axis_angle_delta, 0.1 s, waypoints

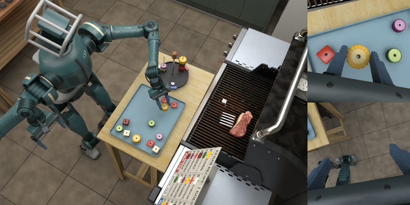R 304 -362 285, 29 -1 -96, 0 -100 1, 110. L 575 136 82, 53 -24 -82, -41 -91 0, 43. Base. Camera 943 -515 1453, -27 40 -87, 83 56 0

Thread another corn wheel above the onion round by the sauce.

right position: 0.0 0.1 0.1
left position: -5.5 5.8 4.8; rotation: -0.02 0.62 -0.78 0.4; gripper: 3.7
base: 0.0 0.0 0.0
